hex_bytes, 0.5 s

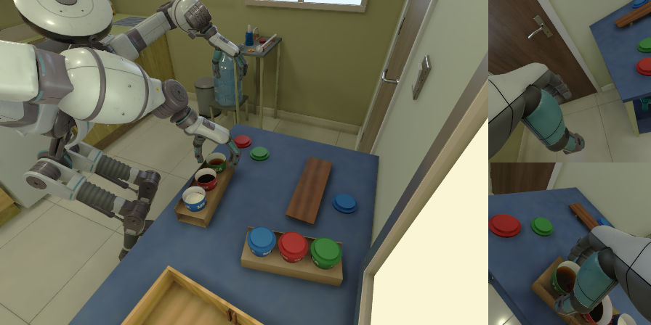R -109 551 625, -6 100 0, 100 6 -4, 81, tips 22 7 153, 30 109 155, 6 109 154. L -78 466 1086, 0 100 1, -98 0 18, 80, tips 21 -7 153, 30 -108 155, 6 -108 154. Camera 631, -2 67 74, 100 3 0

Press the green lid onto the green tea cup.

8CB8D45EF7E27F177250780080080080080080080080080080080080080080080052A800800800800800800800800800
